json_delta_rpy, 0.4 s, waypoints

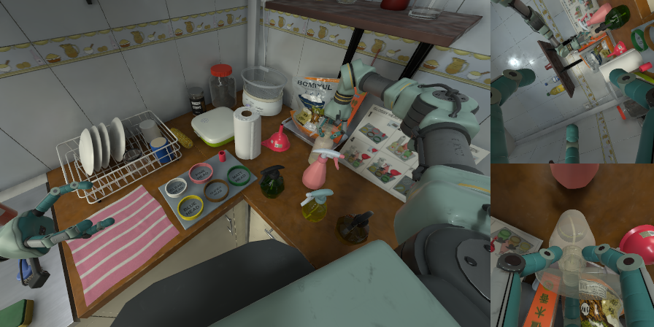R 521 -574 179, 0 -1 -100, 95 31 0, 28, tips 0 -22 146, 19 11 146, -18 10 146. L 398 206 300, 10 -100 0, 0 0 -100, 99, tips 0 57 147, 49 -28 146, -50 -29 147. Base. Head -22 49. Camera 96 -29 675, 61 -25 -75, -38 -92 0

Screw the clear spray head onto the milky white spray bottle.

{"right": {"position": {"x": 0.2, "y": -0.4, "z": 4.9}, "rotation": {"roll": 0.0, "pitch": 0.0, "yaw": -28.6}, "grip": 0.09, "thumb": {"thumb_x": 0.0, "thumb_y": 17.5, "thumb_z": -7.9}, "index": {"index_x": -19.7, "index_y": -11.8, "index_z": -11.1}, "middle": {"middle_x": 19.0, "middle_y": -13.8, "middle_z": -11.0}}, "left": {"position": {"x": 0.5, "y": -0.2, "z": -0.1}, "thumb": {"thumb_x": 0.0, "thumb_y": 0.5, "thumb_z": 0.0}, "index": {"index_x": 0.4, "index_y": -0.4, "index_z": 0.3}, "middle": {"middle_x": -0.2, "middle_y": -0.2, "middle_z": 0.3}}, "base": {"forward": -0.1, "left": 0.0, "turn_left": 0.0}}
